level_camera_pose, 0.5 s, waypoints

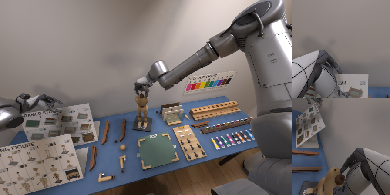R -29 465 534, 1 100 -1, -83 1 55, 25, tips 14 22 134, 16 79 135, 7 47 80, -11 43 71. L -506 463 430, 51 82 27, 49 -2 -87, 34, tips 13 -16 134, 17 -86 136, 7 -47 80, -11 -43 71. Base. Head -13 42. Camera 804, 0 67 74, 100 0 0
R493616384501600499417501555025t500500500i500500500m500500500r500500500 L374616357551582527549498413034t500500500i500500500m500500500r500500500 B500500500 E500500

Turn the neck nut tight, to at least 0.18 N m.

R492616384500600500402500479025 L373616357t500501500i501500500
